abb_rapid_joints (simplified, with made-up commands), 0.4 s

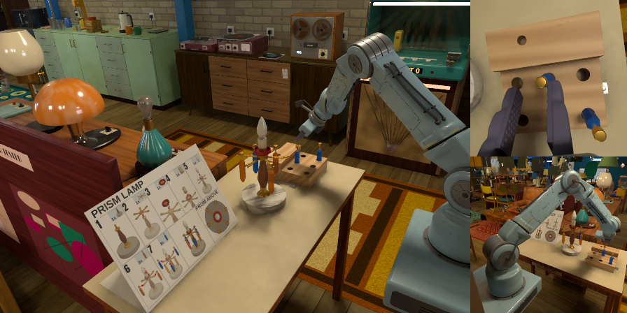R joints 21 50 -22 91 70 42 69, 638 -320 168, 58 3 -81, 4 -100 0, 27. Torso joints 526. Camera 114 850 760, 52 -71 -47, -82 -56 -6
MoveAbsJ [20.9,49.6,-22.3,91.4,69.7,41.9,68.7], v10, fine, tool0;
g_MoveTo 26.8;
Set_torso [525.6];

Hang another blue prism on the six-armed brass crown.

MoveAbsJ [21.0,50.3,-21.8,91.3,70.7,41.4,67.8], v10, fine, tool0;
